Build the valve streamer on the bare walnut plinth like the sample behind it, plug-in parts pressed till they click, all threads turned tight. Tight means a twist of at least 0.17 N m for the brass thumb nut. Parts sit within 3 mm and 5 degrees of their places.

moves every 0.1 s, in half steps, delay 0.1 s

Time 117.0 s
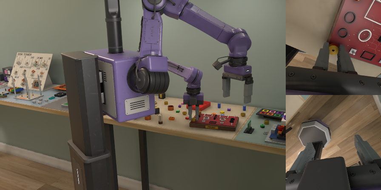C516 R583593536500600500551500414094e510500552 L555642616500600500596500471022e499572677

L498500500500526500500
L498500500500526500500e500512498
L498500500500532500500
L498500500500542500500
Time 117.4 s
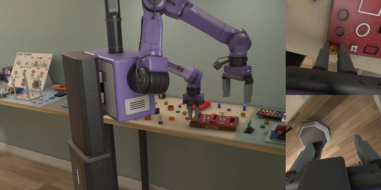C516 R583593536500600500551500414094e510500552 L555642616500600500590500457022e498573677

L498500500500550500500
L498500500500554500500e498516500
L498500500500556500500
L498500500500556500500
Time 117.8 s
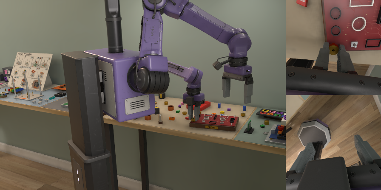C516 R583593536500600500551500414094e510500552 L555642616500600500577500436022e498575677

L498500500500556500500
L498500500500556500500e498514500
L498500500500556500500
L498500500500556500500
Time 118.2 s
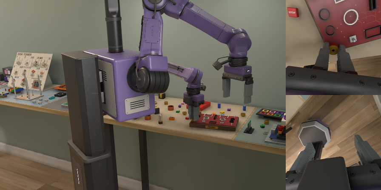C516 R583593536500600500551500414094e510499552 L555642616500600500556500417022e498577677

L498500500500556500500e498518498
L498500500500556500500
L498500500500556500500
L498500500500556500500
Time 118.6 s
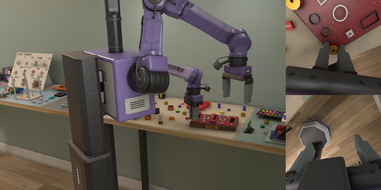C516 R583593536500600500551500414094e510499552 L555642616500600500529500404022e497579677

L498500500500556500500e496518499
L498500500500554500500
L498500500500546500500
L500500500500490500500
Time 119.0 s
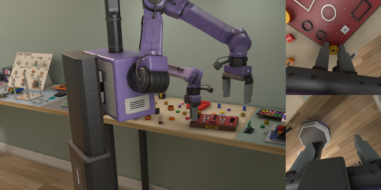C516 R583593536500600500551500414094e510499552 L555642616500600500502500400022e497581677

hold
hold
hold
hold
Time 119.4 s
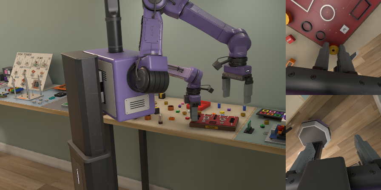C516 R583593536500600500551500414094e510499552 L555642616500600500508500400022e497580677

L500500500500508500500
L500500500500518500500
hold
L500500500500514500500
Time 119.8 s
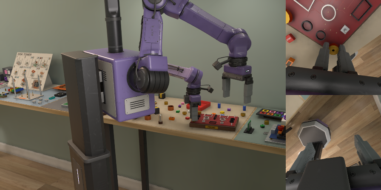C516 R583593536500600500551500414094e510499552 L555642616500600500505500400022e497580677

hold
hold
hold
hold
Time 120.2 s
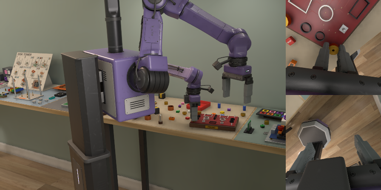C516 R583593536500600500551500414094e510499552 L555642616500600500501500400022e497580677

R498504502499500504500
R488514508498500510500e512498490
R476528515493498521500e525496479
R462542524489496530500e541494464
R450552532483494539500e560494452
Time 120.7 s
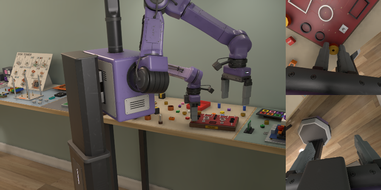C516 R580596538492600498551502414094e513499550 L555642616500600500501500400022e497580677

R444556539478492544500e575496437
R443552545472490543500e590500426
R452544549469486536500e599510413
R471530555469482522500e603520404
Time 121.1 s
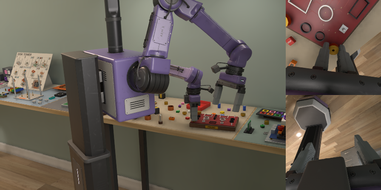C516 R572605544470594484554503416094e525499540 L555642616500600500501500400022e497580677

R494518564472482504500e605532394
R518504578481482485500e603542387
R537492592496486471500e597554386
R547478603513490462500e589562386
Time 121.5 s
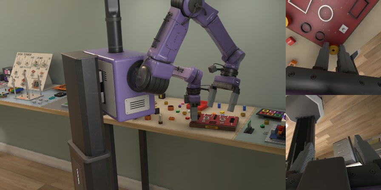C516 R571607553471591470562494422094e537502529 L555642616500600500501500400022e497580677

R550466609529494461500e577568392
R546456606538496465500e563568401
R539452595543498471500e550566413
R532450579540498476500e537558426
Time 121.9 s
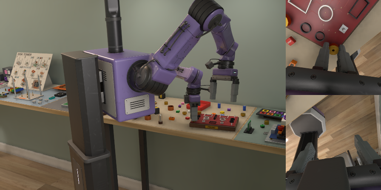C516 R579601570492598484564493423094e551514510 L555642616500600500501500400022e497580677

R524456559534500483500e525548442
R518466539525500487500e517534461
R509480523e510520475
hold
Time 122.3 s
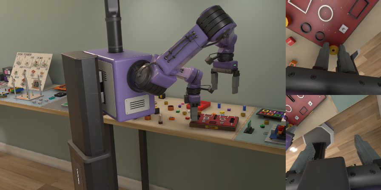C516 R582596577499600498563499423094e554519503 L555642616500600500501500400022e497580677

hold
hold
hold
R500500500500500500460 L500500500500502500510
R500500500500500500460
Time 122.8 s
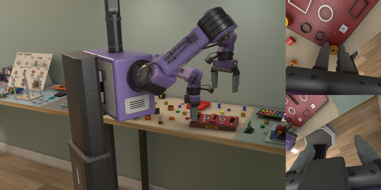C516 R582595578500600500564500423094e555520502 L555642616500600500500500400027e497580677

R500500500500500500460
R500500500500500500475 L498500500500500500500
hold
hold
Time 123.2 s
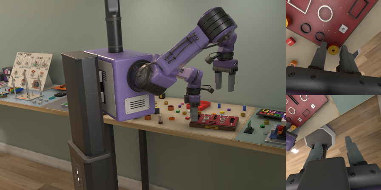C516 R582595578500600500564500423039e555520502 L555642616500600500500500400032e497580677

R501506504 L500490502e500502500
R500524520500498500500 L497466503500498500500e499486506
R500546539500496500500 L488444516500494500500e489470520
R499572559500494500500 L468430542500484500500e467456546
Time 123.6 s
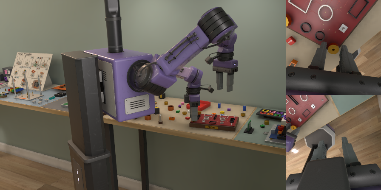C516 R583597579500600500564500423039e556521504 L554640616500600500500500400032e497579678

R498588575500492500500 L447430572500474500500e445452566
R498600585502492500500 L428438595500464500500e418454582
R497604589502490500500 L417446609500460500500e401458585
R496606591502490500500 L411452614500456500500e388462582
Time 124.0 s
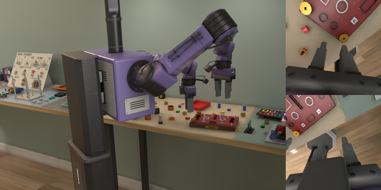C516 R583608588500600499566499425039e560523513 L549630624500600500510500401032e491574685

R498604585502490500500 L409456613500456502500e376464577
R497594577502492500500 L409456613500456502500e370468568
R498576563502494500500 L409458615500456502500e365472556
R499548541 L409458615502456502500
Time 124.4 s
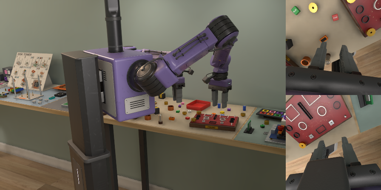C516 R582625602499600499570500429039e567531532 L534623643501600499535499406032e468567700

L407458615502456502500
L407458615502456502500
L408458613500456502500
L409458613500456502500e356496501
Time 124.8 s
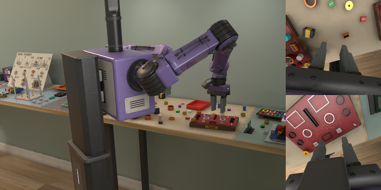C516 R582629606499600500571501429039e568532535 L521616660501600500555499417032e446563704

L414460610500458502500
L423464600502462502500
L437470582502468502500
L458480552
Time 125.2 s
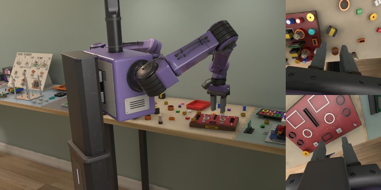C516 R582629606499600500571501429039e568533535 L508610676501600500571499430032e427563703

hold
hold
hold
hold
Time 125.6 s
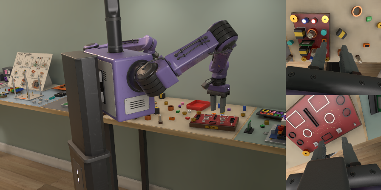C516 R582629606499600500571501429039e568533535 L504608681500600500576500435032e424564702

hold
B500500502
B500500512
B500500527
R500500502 L498500502 B500500545
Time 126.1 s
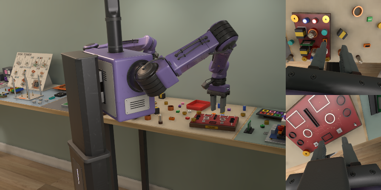C516 R582629608499600500572501431039e569533538 L502608681500600500577500436032e420563701

R497498505 B500500558
L495500503 B500500569
B500500576
L497500501 B500500579
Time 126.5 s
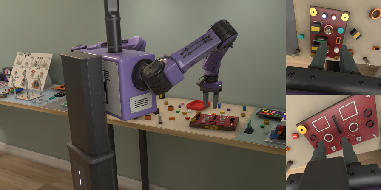C516 R573629628499600500582501443039e572533558 L483609688500600500586500450032e397564692

R500500500 L498500499 B500500577
B500500571
B500500563
B500500550
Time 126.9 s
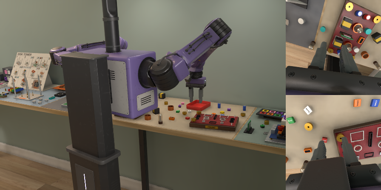C516 R559629651499600500592500461039e572533582 L458609690500600500595500468032e373564677

B500500535
R502500497 L503498500 B500500518
hold
R504500495 L506500499
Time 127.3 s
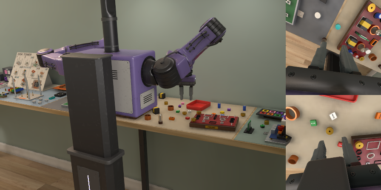C516 R551629660500600500595500470039e571533589 L447609690500600500597500477032e366564671

hold
hold
L500500500
hold
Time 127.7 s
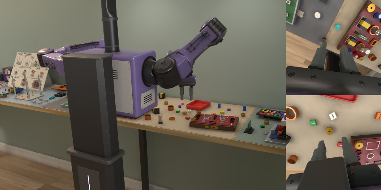C516 R552629659499600500595501469039e571532589 L448609690500600500597500477032e367564672

R500500500
hold
hold
R496524502
R492552504500498500500
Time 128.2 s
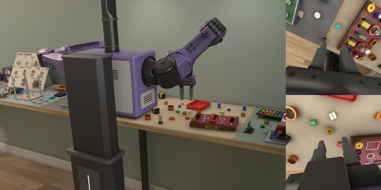C516 R552629659499600500595501469039e571533589 L448609690500600500597500477032e367563672

R488582505
R486600507501496498500e494550545
R486596507
R488582505
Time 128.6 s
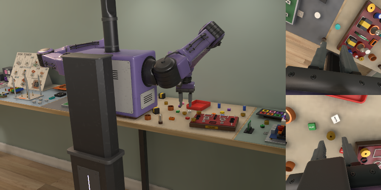C516 R550643660500600500596500471039e571539595 L448609690500600500597500477032e367563672

R492554504
hold
hold
hold
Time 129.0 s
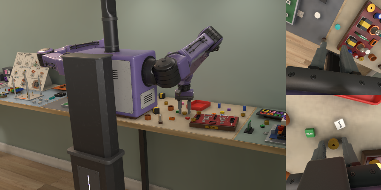C516 R549649661500600500596500471039e570542598 L448609690500600500597500477032e367563672

hold
R500500500500500500461
hold
hold
hold
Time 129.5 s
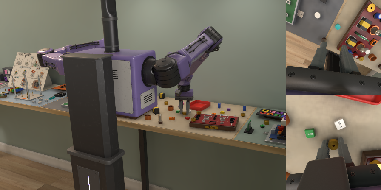C516 R549649661500600500596500471023e570542598 L448609690500600500597500477032e367563672

R500494500
R501472498
R505444494500498500500
R519418474500494500500e521456447
R538406448500490500500
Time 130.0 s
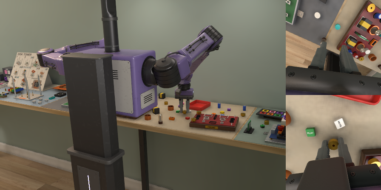C516 R549645660500600500596500472023e570539595 L448609690500600500597500477032e367563672

R559416419499486502500
R577432398499482502500e553466373
R587452385497480500500e556482360
R592464379498478499500e554498350
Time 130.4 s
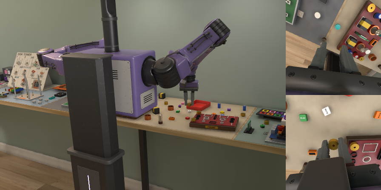C516 R558633649500600501598501478023e578533578 L448609690500600500597500477032e367563672

R594470378498478499500e547512346
R593474375498476499500e539524340
R595476373497476500500e530538335
R593476372497476500500e520554335
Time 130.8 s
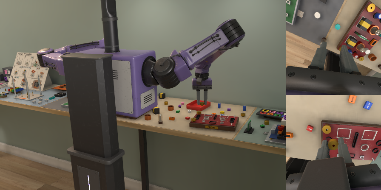C516 R572628631500600501599500490023e585535554 L448609690500600500597500477032e367564672

R595478373497476500500e510574331
R592480373497478500500e501614332
R587488380498478499500e492674343
R579498389498478499500e481722370
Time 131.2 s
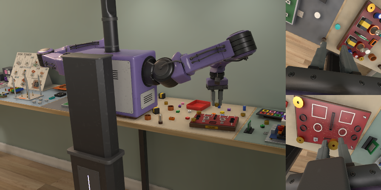C516 R586624612500600501600500501023e586550527 L448609690500600500597500477032e367564672

R564522410498482499500
R550546433496488499500e469642443
R535550454496494499500e476572467
R519536474e487526484
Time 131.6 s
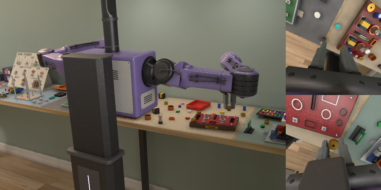C516 R596627599499600501599501511023e582576516 L448608690500600500597500477032e367563672

R507518488
hold
hold
hold
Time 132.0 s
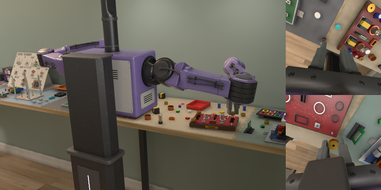C516 R597630597500600500599500512023e581577515 L448609690500600500597500477032e367563672

R498502506501500498500
R495506509
R495516509e506480505
R496522507
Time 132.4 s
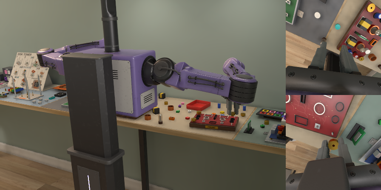C516 R597631598500600500599500512023e581576515 L448609690500600500597500477032e367563672

R499522502
hold
R500506500
hold
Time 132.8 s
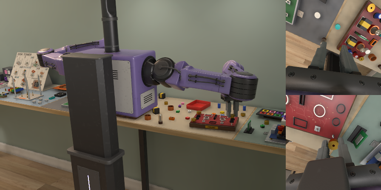C516 R597634598500600500599500512023e582575515 L448609690500600500597500477032e367563672

hold
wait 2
R500502500
R498506499
R498512499
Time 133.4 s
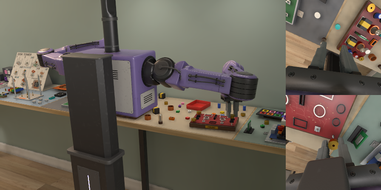C516 R596634598500600500599500512023e582574515 L448609690500600500597500477032e367563672

R498514499
R500516500
R500514500
R500514500
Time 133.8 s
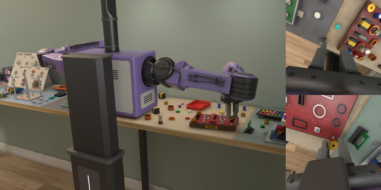C516 R596636598500600500599500512023e582574516 L448609690500600500597500477032e367563672

R500514500
R500516500
R500516500
R500516500
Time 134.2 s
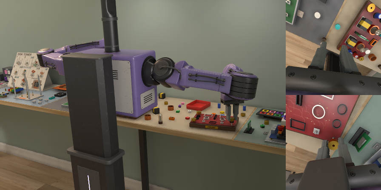C516 R596638598500600500599500512023e582574516 L448609690500600500597500477032e367563672

R500514500
R500514500
R500514500
R500516500
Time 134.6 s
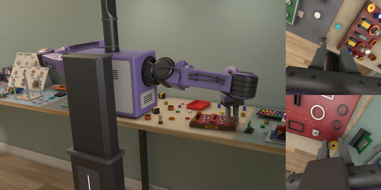C516 R596641598500600500599500512023e582573516 L448609690500600500597500477032e367563672

R500516500
R500516500
R500520500
R502502501
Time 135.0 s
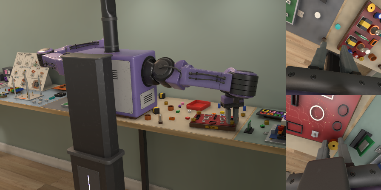C516 R596642598501600501599499511023e583572517 L448608690500600500597500477032e367563672

R500500500
hold
hold
hold
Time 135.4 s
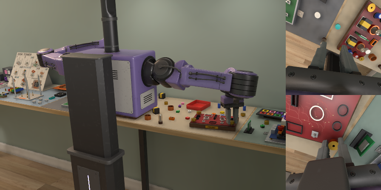C516 R596642598500600500599500511023e582573516 L448609690500600500597500477032e367564672

hold
R500500500500506500500
R500502500500546500500
R500502500502592501500
R500502500502630501500
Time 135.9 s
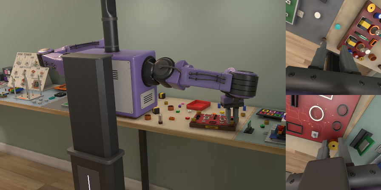C516 R596642598500600500600500502022e583573516 L448608690500600500597500477032e367563672

R500502500502650501500
R500502500502656501500
R500502500502660501500
R500502500502660501500
